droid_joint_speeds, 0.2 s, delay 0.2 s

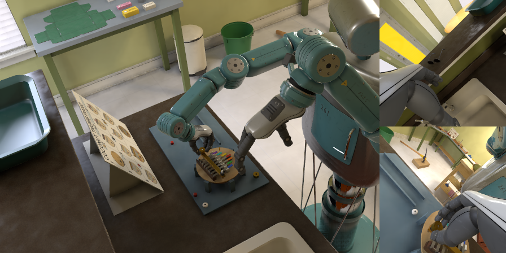R joints 100 7 -120 32 127 -115 -166, 519 -203 114, 0 0 -100, -99 -14 0, 16, tips 15 28 125, 24 60 126, 7 58 126. L joints 127 20 -57 45 64 -108 20, 563 240 525, 0 0 -100, -100 0 0, 96, tips 15 12 123, 21 -106 124, 4 -106 125. Torso joints 353. Base. Camera 876 701 1137, -25 -69 -68, -89 44 -13

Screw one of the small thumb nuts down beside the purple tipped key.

[0.03, 0.65, 0.35, 0.64, 0.52, 0.67, 1.78, 1.00, 0.004, 0.021, -0.006, -0.001, -0.010, -0.002, -0.002, -0.008, -0.003, -0.01, 0.01, 0.00, 0.04, 0.00, -0.01, 0.02, 0.00, 0.000, 0.000, 0.000, 0.000, 0.000, 0.000, 0.000, 0.000, 0.000, 0.003, 0.000, 0.000, 0.00]
